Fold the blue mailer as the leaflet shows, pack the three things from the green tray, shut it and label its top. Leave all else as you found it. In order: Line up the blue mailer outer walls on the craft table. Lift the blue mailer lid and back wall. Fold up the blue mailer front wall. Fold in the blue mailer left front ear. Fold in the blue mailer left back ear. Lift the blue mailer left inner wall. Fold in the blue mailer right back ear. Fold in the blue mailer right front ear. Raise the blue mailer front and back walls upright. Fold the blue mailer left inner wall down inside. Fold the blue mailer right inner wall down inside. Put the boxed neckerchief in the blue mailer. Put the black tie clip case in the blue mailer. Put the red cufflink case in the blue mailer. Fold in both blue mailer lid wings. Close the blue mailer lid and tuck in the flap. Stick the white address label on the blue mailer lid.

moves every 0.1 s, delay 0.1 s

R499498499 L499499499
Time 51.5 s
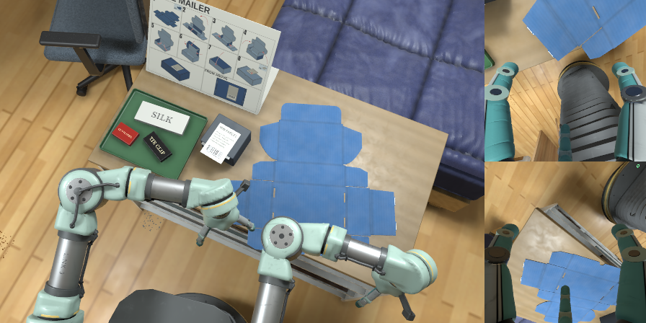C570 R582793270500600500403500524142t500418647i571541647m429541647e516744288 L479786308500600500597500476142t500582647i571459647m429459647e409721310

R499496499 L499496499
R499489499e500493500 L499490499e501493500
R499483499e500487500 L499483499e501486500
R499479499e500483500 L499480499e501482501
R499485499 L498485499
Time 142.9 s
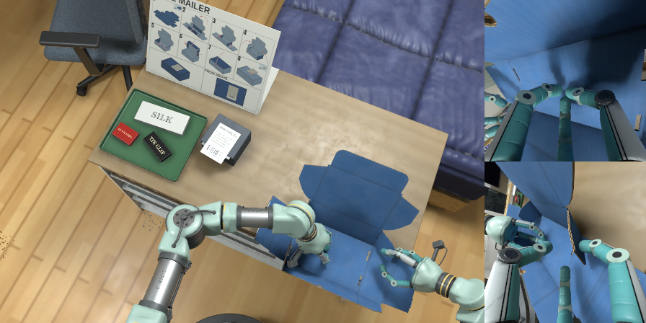C570 R596812287431554548542584465045t500470646i528516647m474515646e614781192 L552822293542588478411545509009t500510644i512493646m488493646e457769300

Ri496498498 Lt500519508
Lt500520508
Ri496499499 Lt500521508
hold
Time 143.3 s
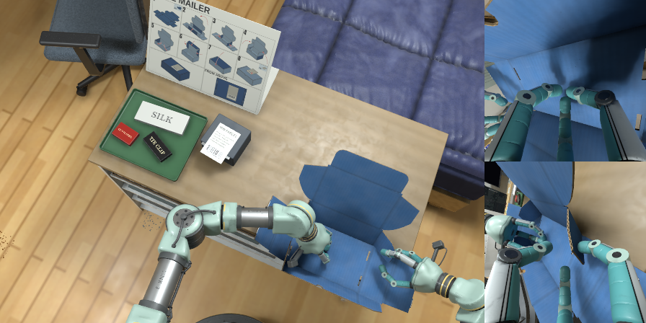C570 R596812287431554548542584465044t500470646i526515646m474515646e614781191 L552822293542588478411545509010t500511645i512493646m488493646e457769300

R497498500500499499500 Lt500521507
R488497497502496496500e498504500 L497509499t500522507
R478496494504493492500
R470497495504494491500 L497510499
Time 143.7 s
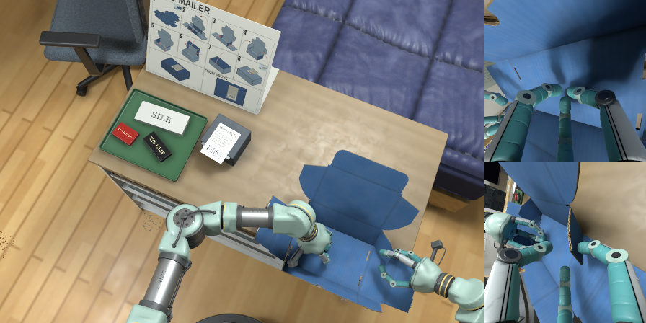C570 R594812286431555547544583467043t500470646i525515646m474515646e614781192 L552822293543588478411545509010t500511645i512493646m488493646e457769300

R468497499502498491500i499499500
R468499505499504492500
R469500511497510493500
R470502516497514494500 Lt500523507
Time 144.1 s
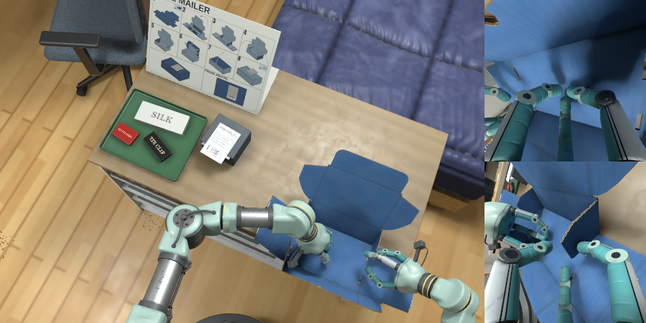C570 R583812287439563548554578467043t500470646i525515646m474515646e613783189 L552822293543588478411545509010t500511645i512493646m488493646e457769300

R472503519496515495500i500499500
R476506522496514495500
R480508524496514495500
R485511526496513496500i501500500
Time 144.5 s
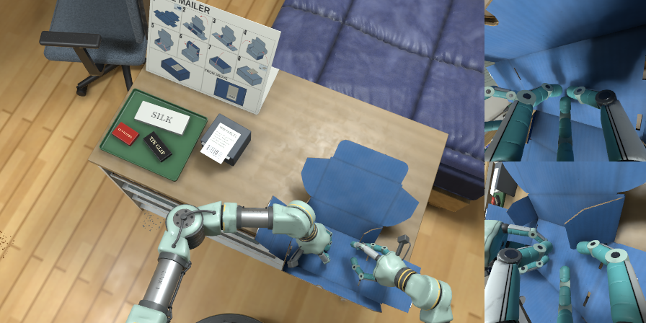C570 R576814293450568554552573456043t500470646i525514646m474515646e612785191 L552822293543588478411545509010t500511645i512493646m488493646e457769300

R489512525496513496500
R494508519 Lt500523508
R498501508t500504500i497498500m503499500
R505482494m504498500 Lt500524508
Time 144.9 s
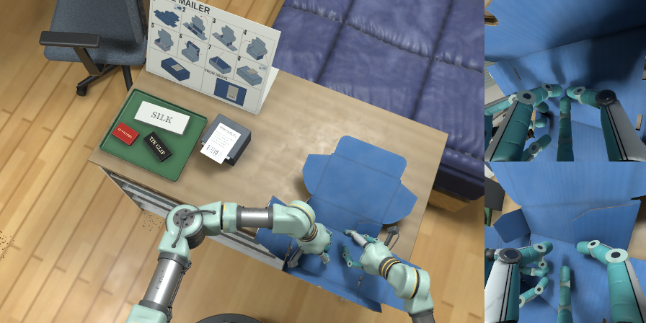C570 R572817301460572557549569447043t500470646i525514646m474515646e608787198 L552822293543588478411545509010t500511645i512493646m488493646e457769300

R511463484t500504500
R515448477t500503499i496498499m504498499
R516446472499501501500t500509497i488493495m512493495
R514463460497505504500t500517493i479488489m520488489
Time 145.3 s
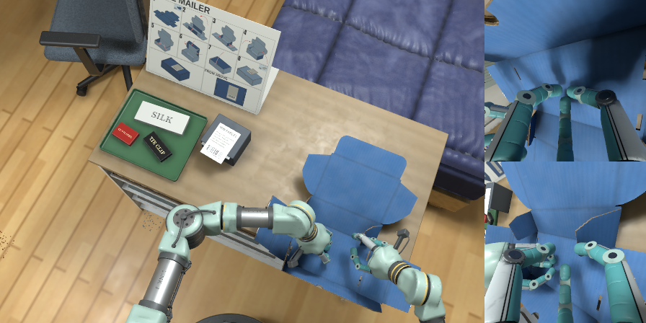C570 R576806296460572557548569447032t500475646i520512646m479512646e612781196 L552822293543588478411545509010t500511645i512493646m488493646e457769300

R513484446494509508500t500517493i480489489m520489489
R513499436492512511500t500495503i508505505m493504505 Lt500524508
R513503431491513512500t500494505i506504506m494504506
R511504431490513512500t500492505i510506507m491506507e507490431
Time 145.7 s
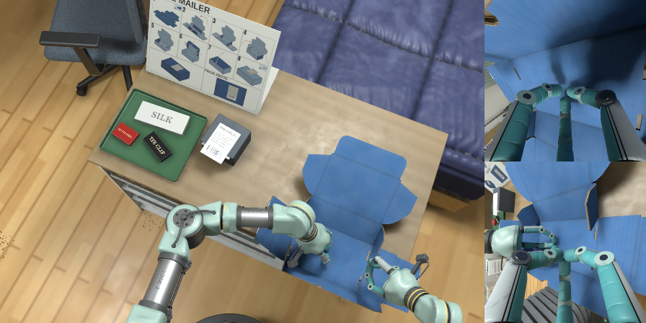C570 R582800275460572557533569436014t500483645i512507644m487507644e619775175 L552822293543588478411545509010t500512645i512493646m488493646e457769300

R508507431490514512500t500502500i497499500m502499500
R503514435490514513500t500501501i502501502m499501502
R499522440489515513500t500505498i494497497m506497497
R494532451489515513500t500501501i501500501m500500501 Lt500524507
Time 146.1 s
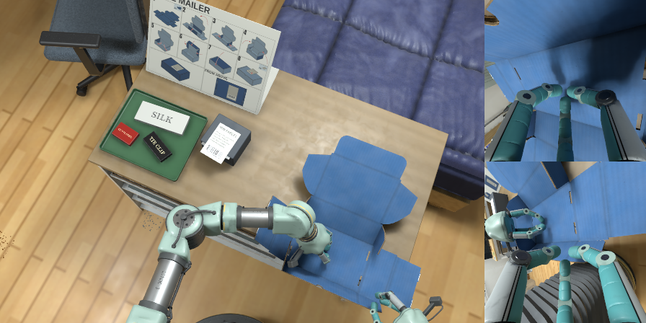C570 R584804252459572556512564424014t500484646i512507645m487507645e619769150 L552822293543588479411545510010t500512645i512493646m488493646e457769300

R491539464489515513500t500504498i494497497m506497497
R493542484490514512500t500511495i486492492m514492492
R498539500491512510500t500501500i499500500m501500500
R501526507494508507500t500506498i493496496m508496496 Lt500524508
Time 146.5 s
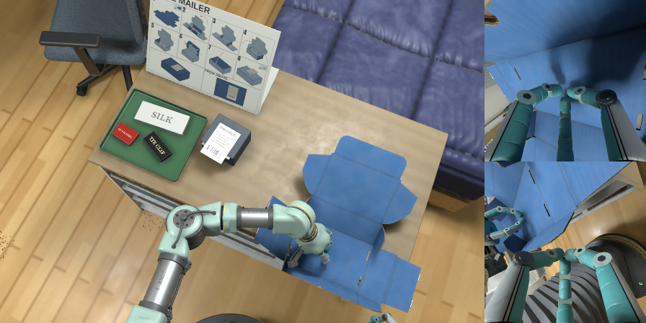C570 R582816243458573554492556418000t500491643i506503642m493503642e618766142 L552822293543588479411545509010t500512645i512493646m488493646e457769300

Rt500496503i506504504m495504504 L497509500
R499503502t500501500i497498499m503499499
Rt500495502i506503503m495503503
Rt500497502i504503503 Lt500524508
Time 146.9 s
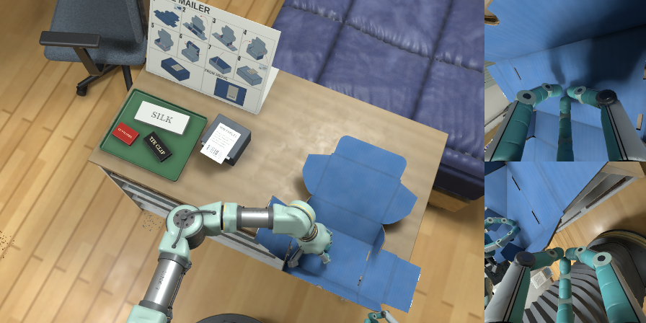C570 R583821245457573553485552416002t500489645i507504644m493504644e617772144 L552822293543588478411545509010t500512645i512493646m488493646e457769300

hold
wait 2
R500499501
hold
hold
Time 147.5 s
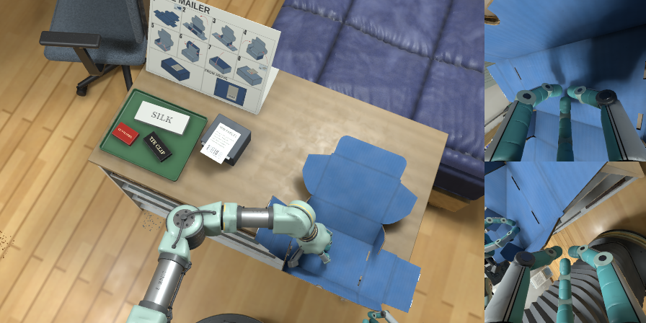C570 R583821245457573553485552416011t500486647i512507647m488507646e617772144 L553822293543588478411545509011t500512645i512493646m488493646e457769300

hold
R505495510498500500500
R510490521495499500500 Lt500523508
R514487531493498500500
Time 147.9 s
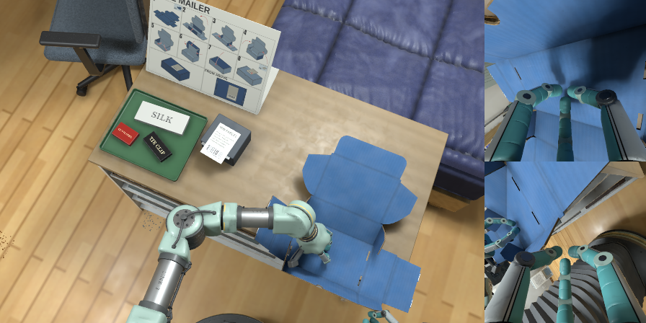C570 R583821246457573553485552416011t500486647i512507647m488507646e617772145 L553822293543588478411545509011t500512645i512493646m488493646e457769300

R514488534491497500500t500499500
R510491536488497501500
R505494538486496501500
R499496539485496501500 Lt500523507
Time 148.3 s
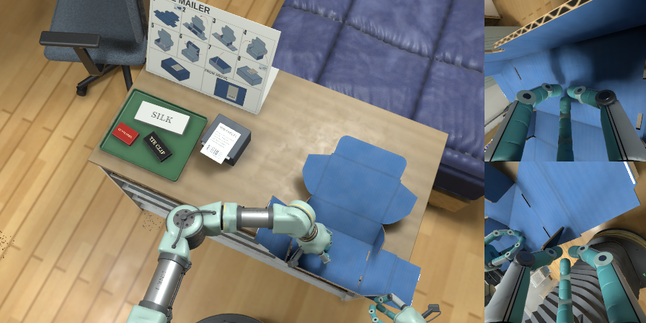C570 R588818256456578544487543411011t500487646i512507647m488507646e618777160 L552822293543588478411545509010t500512646i512493646m488493646e457769300

R494497539486496501500
R489498537486496501500
R483499534486496501500t500498501
R476500527485496501500
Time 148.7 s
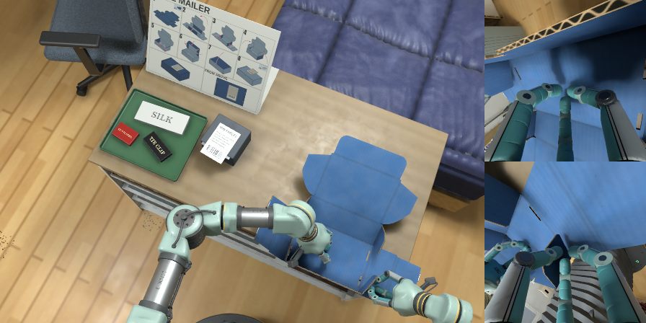C570 R587817269452583528491527404011t500487646i512507647m488507646e617777182 L552822293543588478411545509010t500512645i512493646m488493646e457769300

R470501519485496501500
R465503510485496501500t500501500m499499501
R463504501485496501500m498499501
R463506493485496502500 Lt500523507
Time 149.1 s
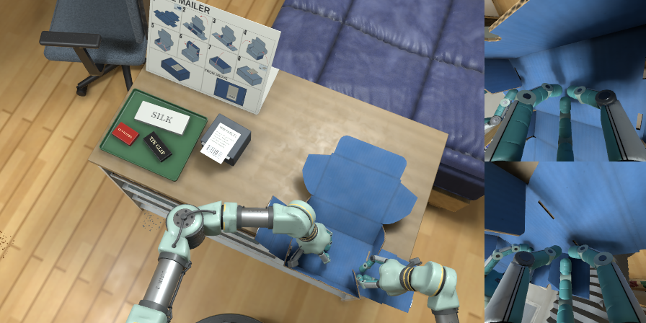C570 R576818276450586509496508400011t500486647i512507647m489507646e612775202 L552822293543588478411545509010t500512645i512493646m488493646e457769300

R466506489487497502500
R476505490491498501500
R488499495
R499483501m499501501
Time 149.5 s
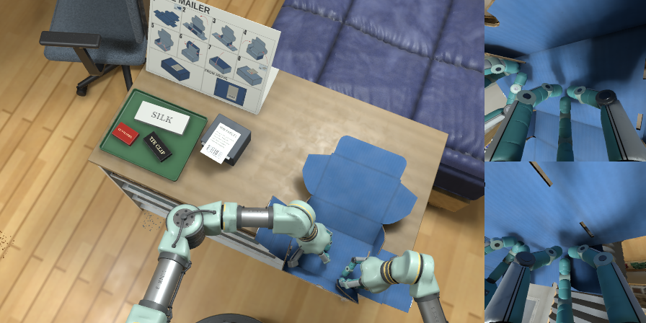C570 R567820273448585496499495400011t500486647i512507647m488506646e610776206 L552822293543588478411545509010t500512645i512493646m488493646e457769300

R506465507
R509453510m499502501
R512451511500501501500t500498500i502501500m498502500
R517465510499506505500 Lt500522507
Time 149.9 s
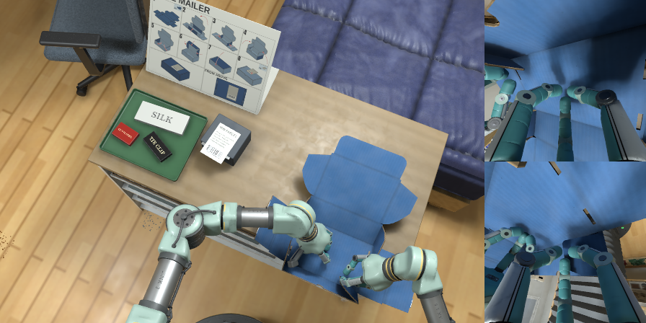C570 R568812274448585495499493400011t500486647i512507647m487507647e611770209 L552822293543588478411545509010t500512645i512493646m488493646e457769300

R523481510498512509500t500497500i503501500
R529495509498517512500
R530500509498518513500t500497500i502501500m498501500
R530502508497518514500t500498500
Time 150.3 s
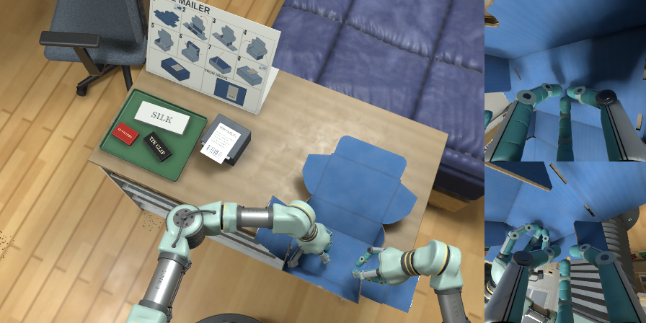C570 R575803278441581499489491401017t500483647i514508647m486508647e612766209 L552822293543588478411545509010t500512645i512493646m488493646e457769300

R530503507496518514500t500498500i502501500m498502500
R528505506496517515500
R526505506495516515500t500498500i502501500m498501500
R523505506495515516500i502501500
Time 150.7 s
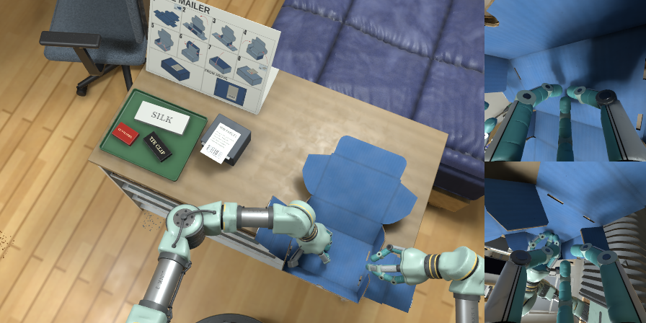C570 R586804281428568511469483407022t500481647i516509647m484510647e612770206 L552822293543588478411545509010t500512645i512493646m488493646e457769300

R521504506494515516500t500498500i502501500m498501500
R518504505494515517500i502501500
R515504504493514517500t500498500i502501500m498501500
R512504504493513518500 Lt500523508
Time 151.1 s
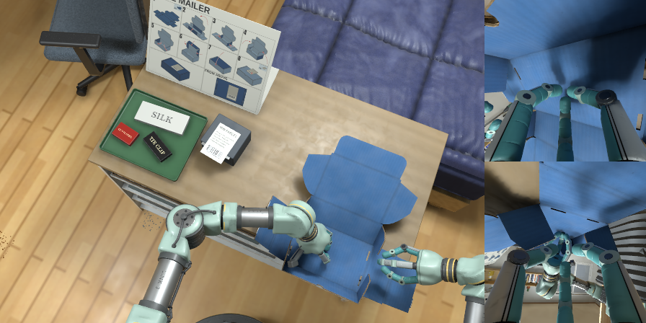C570 R592805283420556519459471414026t500479647i518510647m482511647e611771207 L552822293543588478411545509010t500512645i512493646m488493646e457769300

R509502504493511517500i501501500
R506501502495508512500
hold
hold
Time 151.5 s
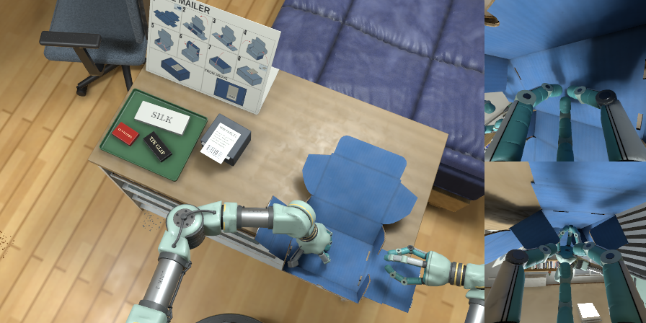C570 R596806285413542527455456423029t500477647i520511647m481511647e609773210 L552822293543588478411545509010t500512645i512493646m488493646e457769300

hold
hold
Lt500522507
hold
R497499499
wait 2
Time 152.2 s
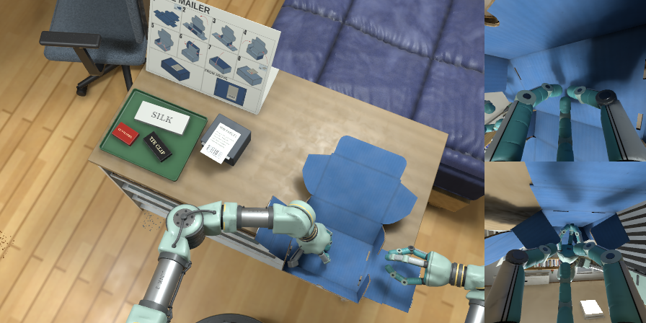C570 R596806285413541527455454423029t500477647i520512647m480511647e609774210 L552822293543588478411545509010t500512645i512493646m488493646e457769300

hold
Rt500499500i501500500m499501500
Rt500486503i512507503m488507503
Rt500458503i537521503m463521503
Rt500432490i559534492m440535491
